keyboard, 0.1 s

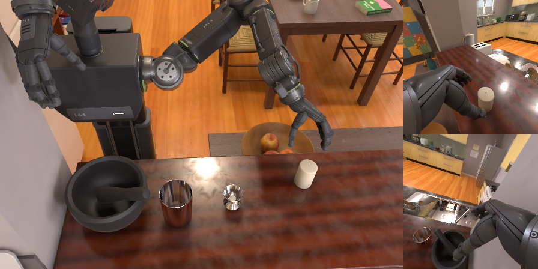R -231 386 467, 37 92 -10, -23 -1 -97, 81, tips 13 -10 103, 18 89 104, 3 90 105, -11 90 102, -24 88 86. L 262 644 548, -7 83 -56, -99 0 12, 68, tips 13 1 104, 18 -79 105, 3 -80 105, -10 -80 102, -24 -81 89. Camera 1872, 0 74 67, 100 0 0

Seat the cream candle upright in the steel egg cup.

L> f1 s1 little 0 1 1
